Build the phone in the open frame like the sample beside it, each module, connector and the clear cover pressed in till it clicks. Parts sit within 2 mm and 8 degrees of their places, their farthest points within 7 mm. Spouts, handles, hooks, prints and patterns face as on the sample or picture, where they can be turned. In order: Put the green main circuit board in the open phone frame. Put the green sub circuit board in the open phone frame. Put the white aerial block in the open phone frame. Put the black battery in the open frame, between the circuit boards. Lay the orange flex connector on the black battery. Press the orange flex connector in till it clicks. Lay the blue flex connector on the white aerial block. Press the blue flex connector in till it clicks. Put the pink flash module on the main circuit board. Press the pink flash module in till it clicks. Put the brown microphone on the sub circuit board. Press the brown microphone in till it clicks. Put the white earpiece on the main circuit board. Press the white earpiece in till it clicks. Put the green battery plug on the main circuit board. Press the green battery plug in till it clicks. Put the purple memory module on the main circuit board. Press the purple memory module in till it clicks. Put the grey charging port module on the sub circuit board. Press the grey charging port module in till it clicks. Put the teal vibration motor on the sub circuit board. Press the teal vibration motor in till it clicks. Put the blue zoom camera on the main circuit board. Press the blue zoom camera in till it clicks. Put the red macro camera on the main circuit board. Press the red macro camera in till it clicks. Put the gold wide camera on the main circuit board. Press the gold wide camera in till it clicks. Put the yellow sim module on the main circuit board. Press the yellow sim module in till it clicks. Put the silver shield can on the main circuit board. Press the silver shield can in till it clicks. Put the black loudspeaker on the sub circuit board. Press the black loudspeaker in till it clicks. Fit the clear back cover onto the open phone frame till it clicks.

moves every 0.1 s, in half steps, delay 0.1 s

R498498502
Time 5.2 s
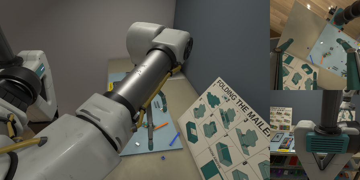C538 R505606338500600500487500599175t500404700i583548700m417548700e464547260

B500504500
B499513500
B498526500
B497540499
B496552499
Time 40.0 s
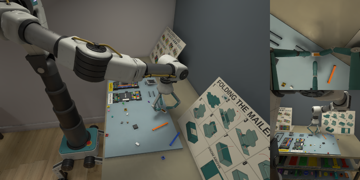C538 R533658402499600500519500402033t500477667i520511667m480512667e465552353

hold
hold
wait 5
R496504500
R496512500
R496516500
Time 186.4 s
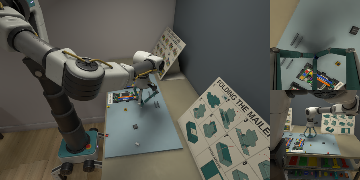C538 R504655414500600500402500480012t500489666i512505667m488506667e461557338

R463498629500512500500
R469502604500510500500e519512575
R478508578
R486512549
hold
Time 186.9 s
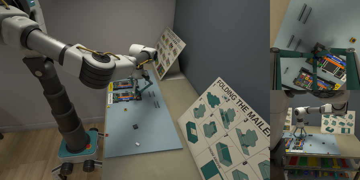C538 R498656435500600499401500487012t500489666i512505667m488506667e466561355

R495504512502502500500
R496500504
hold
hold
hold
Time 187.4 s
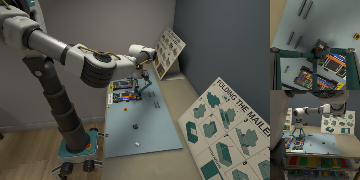C538 R498657438500600500401500488012t500489666i512505667m488506667e466562357

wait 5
R498500500
hold
hold
R500504502
R502510502
R502514502
R500514502
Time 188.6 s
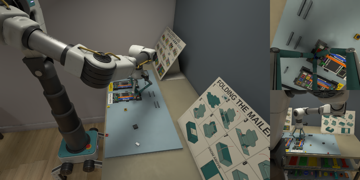C538 R498658437500600500401500488012t500489666i512505667m488506667e466562357

R498510502
hold
R498502502t500499500i498501499m501500499
Rt500496501i501502500m499501500
Rt500495501i503503500m498502500
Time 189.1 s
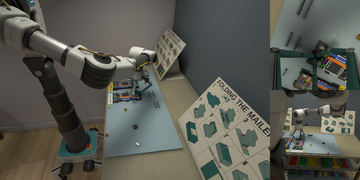C538 R498660437500600500401500488012t500489666i512505667m488506667e466563358

Rt500496501m498502501
hold
Rt500499500
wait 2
R498488502
R496482500t500503500i498499500m503498500
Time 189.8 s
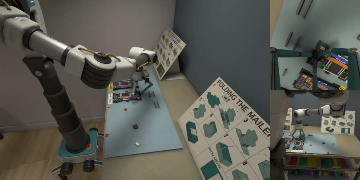C538 R498660437500600500401500488020t500483667i515508667m486508668e466563358

R492480501t500505500i496498500m505497500
R486486499i496498500
R486494499t500505500i496498500m505497500
Rt500505500i496498500m505497500
R494502500498500500500t500505500i496498500
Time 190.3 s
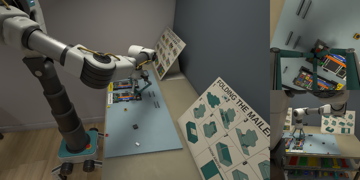C538 R497658437500600500401500488008t500490667i510505667m492505668e466562357

R496502502t500505500i496498500m505497499
R496506502t500505500i496498500m504498500
R496508502i496498500
R498512502t500501499i499499499m502499499
R498514502t500503498i496498498m504497497
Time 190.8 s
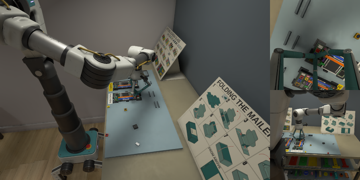C538 R497659437500600500401500488000t500495668i506504668m496503669e466563357

R498520500t500508495i490494494m511493493
R498524500t500514491i484491489m517489488
R496526500t500515490i482489487m519488486
R496530500
Rm518488488
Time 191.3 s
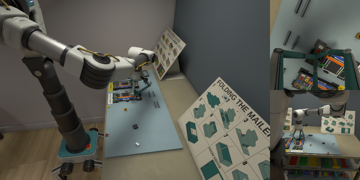C538 R497660437500600500401500488000t500497664i505503665m496503665e466563358

R496528498i482490490m518488489
hold
Rt500513493
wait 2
R496506498
R494486496
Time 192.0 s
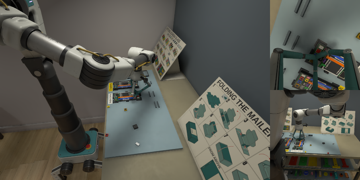C538 R497661438500600500401500488000t500497664i505503664m496504664e466564358

R489472485500494500500
R482462469502484500500i483490490m518489489
R468464444506470498500t500507495i489494493m511493493
R456476419508456497500t500495499i501501498m498501498
R444490394510442497500t500486502i510506501m489506501
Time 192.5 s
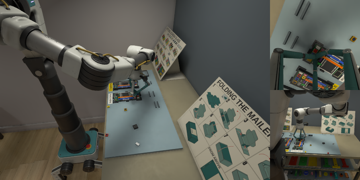C538 R495657435500600501401500483000t500497665i505502666m496503666e465561352

R437494378512434497500t500486502i511507501m488507501
R430498369512428497500
R426498365512426495500i504503501m496502501
R426498365512424493500i501501501
R428496365512424493500
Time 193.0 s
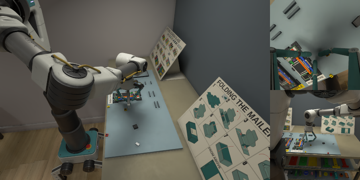C538 R484656411501600509418506443024t500481667i516509667m485509667e454556326

R428496365511424491500
R428498363511426489500
R428498363511426487500
R428498365511426487500
R435498376511432487500
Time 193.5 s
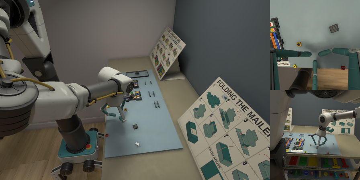C538 R470655385501599517456516411024t500481667i516510668m484509667e432546301

R444500394511440487500
R456510419507454489500
R468518444505468492500
R482516469502482496500
R491510487
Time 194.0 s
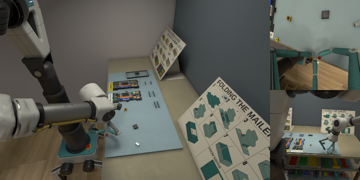C538 R460657366501597524493524403024t500481667i516510668m484509667e414537290

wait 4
R498498502
hold
hold
R498506504
R498512506
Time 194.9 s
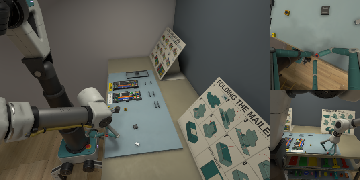C538 R459658364501597524497524403024t500481667i516510668m484509667e412537290

R497516508
R497514508
R496510506
hold
hold
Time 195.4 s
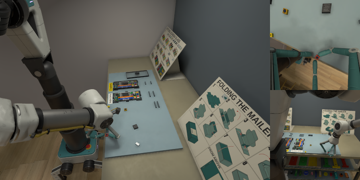C538 R459661365501597524497524403024t500481667i516510668m484509667e414539290

hold
Rt500502500i498498500m502499500
R498498502t500505500i496497500m504498500
Ri496497500
Rt500505500i496498500m504497500
Rt500501500i499500500m501499500
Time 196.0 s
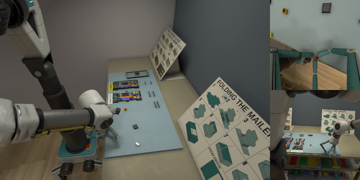C538 R459661364501597524497524403016t500485667i513507667m487508667e414539290

Rt500502499i497499499m503498499
Ri497499498m503499498
Rt500502499i496498498
hold
hold
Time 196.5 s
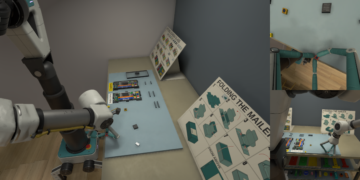C538 R459661364501597524497524403012t500489666i512506667m488506667e414539290

hold
Rm504499499
hold
hold
hold
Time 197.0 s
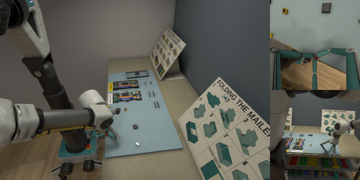C538 R459661364501597524497524403012t500489666i512505667m488506668e414539290

R498494502
R498488502
R498478502
R498470504
R505468516
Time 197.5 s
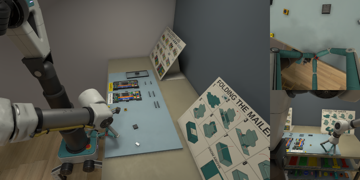C538 R459660364501597524497524403012t500489666i512505667m488506668e414538290

R512472531500498500500
R526482556500496500500e539514517
R538490579500494500500e564524531
R552494603500494500500
R561496618500492500500
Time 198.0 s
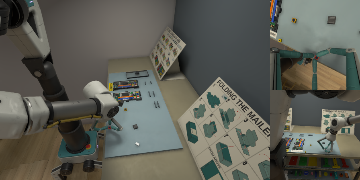C538 R463656373500597524499524403012t500489666i512505667m488506668e418539292

R563496628500492500500
R566496634500492500500
R566496636500492500500
R568496635500492500500e599538595
R568498633500492498500
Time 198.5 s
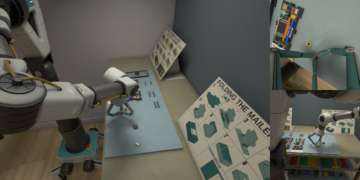C538 R476656397499597524504524403012t500489666i512505667m488506668e438548306

R568498633500492498500
R566498632500490498500
R566496632500490498500
R561496620500492498500
R552496607500494498500
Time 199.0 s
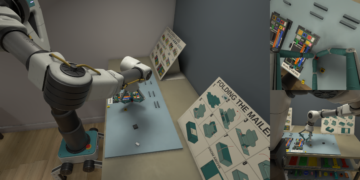C538 R490656422497597524510524403012t500489666i512505667m488506668e455555327

R538500581500496500500
R524504556
R514504531
R505502516
R500500506
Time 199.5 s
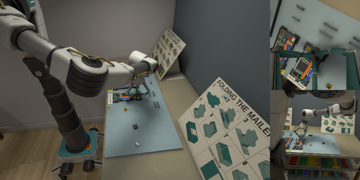C538 R497657435496597523512524404012t500489666i512505667m488506668e462558342

hold
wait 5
R498504502
R498510504
R496514504
R496512502
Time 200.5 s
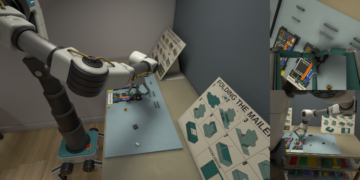C538 R497657436497597524512524404012t500489666i512505667m488506668e463558342

R498510502
hold
Rt500499500i498501499m502500498
R498500502t500496501i501502500m499501499
Rt500495501i503503500m498502500
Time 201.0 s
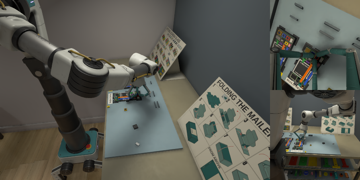C538 R497660436496597524512524404012t500489666i512505667m488506668e462559343

Rt500496501m497503500
Rm498502501
hold
hold
R498490502
R498482502t500502500i498499500m502499500
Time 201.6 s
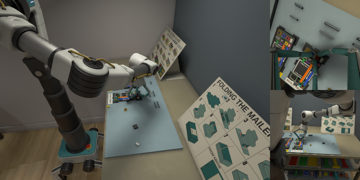C538 R497660436497597524512524404020t500484667i515508667m486508668e462560343

R498482500496500498500t500505500i496498500m504497500
R498486498492500497500i496498500m505497500
R498492496482500497500t500505500i496498500m504497500
R498496496474500496500t500505500i496498500m505498500
R500496496470500496500i496498500m505498500
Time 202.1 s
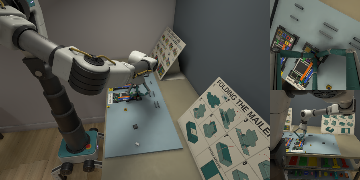C538 R497658435498598519513519403008t500490667i510506667m491505668e463558344

R500496496470500496500t500505500i496498500m505498500
R500496496474500496500t500505500i496498500m504497500
R498496498482500497500i496498500m503498500
R498500498488500497500t500501500i499499500m501499499
R498502500t500503498i496498498m504497497
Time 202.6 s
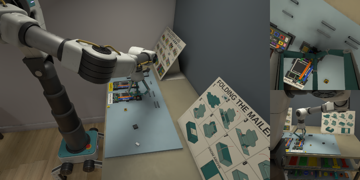C538 R497658433500600502513502401000t500495668i506504668m495504669e468555353

R498504500
R498504502m505497497
R496506502i497498498
R498508502
R498512502
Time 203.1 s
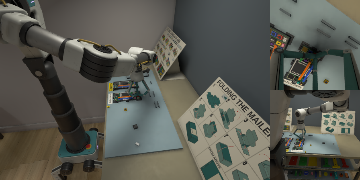C538 R497659433501600500513500401000t500495668i505503668m495503668e468555354

R498516500
R498518500t500505497i494496496m507495496
R498522500t500510494i487492492m513491491
R498526500t500515490i482489487m519488486
R498530498
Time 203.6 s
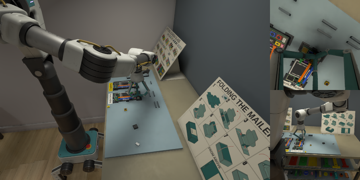C538 R497660433501600500513500401000t500497665i505503666m496504666e468556355

Rm518488488
hold
Ri482489490
hold
Rm518488490
hold
R498524496
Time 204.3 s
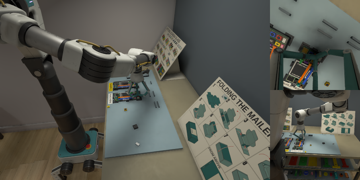C538 R497660433501600500513500401000t500498664i505503664m496504665e468556355

R498506496
R496486494e503486490
R491478485
R480472473i483490489
R465476454t500507495i489494493m511493493
R449484435t500494499i503502498m497501498
